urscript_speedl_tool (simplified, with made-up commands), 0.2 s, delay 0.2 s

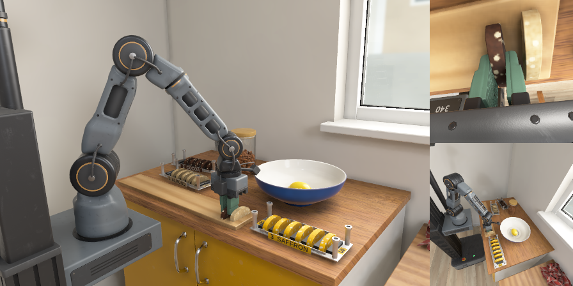R 29 424 913, -1 100 0, 74 1 -68, 13. Base. Camera 1362, -1 24 97, 100 3 0

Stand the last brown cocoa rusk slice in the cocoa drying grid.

speedl(in_tool([0.020, -0.042, -0.116, 0.00, 0.00, 0.00]), a=5)
rq_move(224)
set_base([0.000, 0.000, 0.00])
